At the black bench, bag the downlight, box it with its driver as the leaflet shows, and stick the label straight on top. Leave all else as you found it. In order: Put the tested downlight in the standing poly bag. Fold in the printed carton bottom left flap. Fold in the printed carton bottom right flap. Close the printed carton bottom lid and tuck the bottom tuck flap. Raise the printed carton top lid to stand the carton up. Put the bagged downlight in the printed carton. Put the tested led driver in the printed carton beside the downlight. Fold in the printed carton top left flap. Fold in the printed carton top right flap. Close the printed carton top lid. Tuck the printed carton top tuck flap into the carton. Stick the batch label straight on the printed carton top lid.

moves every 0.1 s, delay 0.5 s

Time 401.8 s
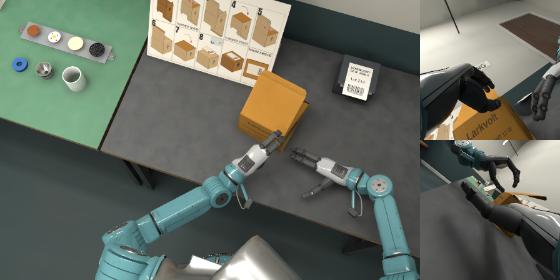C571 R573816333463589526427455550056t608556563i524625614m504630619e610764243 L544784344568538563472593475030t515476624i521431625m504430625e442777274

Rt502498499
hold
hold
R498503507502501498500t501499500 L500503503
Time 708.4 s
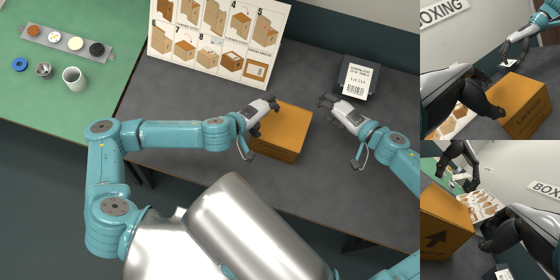C571 R580780367468580551447440561036t515521624i521572626m504572625e629727267 L533773359537593507449527418069t515495625i521411626m504411625e430750335

R513512504511513507500
R512512505510514506500
R511511506509515505500
R511511505507516505500
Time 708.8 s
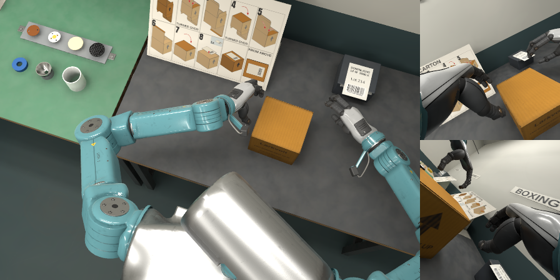C571 R587785369466564569461424551036t515521624i521572626m504572626e623745260 L526774368539592498464513408069t515495625i521411626m504411625e426747335

R511510505505517504500
R511510505503518503500
R510510506501518503500
R510510506500518502500
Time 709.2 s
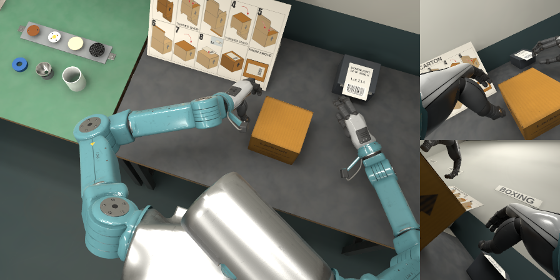C571 R592789372476550584478414545036t515521624i521572626m504572626e614759257 L526774368539592498465513407069t515495625i521411626m504411625e426747335

R510509506499519502500
R510509506499519502500
R508508506499517501500
R506506505499514501500
